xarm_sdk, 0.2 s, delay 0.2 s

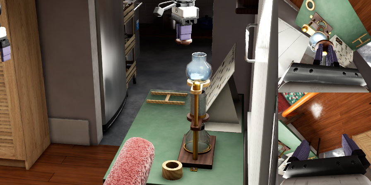R 537 12 379, 0 0 -100, 0 -100 0, 94. L 287 639 449, 0 0 -100, -71 -70 0, 14. Base. Camera 1733 1199 845, -83 -42 -36, -44 90 -3
right.set_servo_cartesian([537.4, 12.4, 379.4, -180.0, 0.0, 0.0])
right.set_gripper_position(850)
left.set_servo_cartesian([286.7, 639.0, 449.2, -179.9, -0.2, -45.4])
left.set_gripper_position(130)
base.move(0.0, 0.0, 0.0)

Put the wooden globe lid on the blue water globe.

right.set_servo_cartesian([537.3, 12.3, 379.3, -180.0, 0.0, 0.0])
left.set_servo_cartesian([272.9, 692.1, 434.1, -179.8, 0.0, -45.3])
left.set_gripper_position(59)
base.move(0.0, -0.1, 0.0)
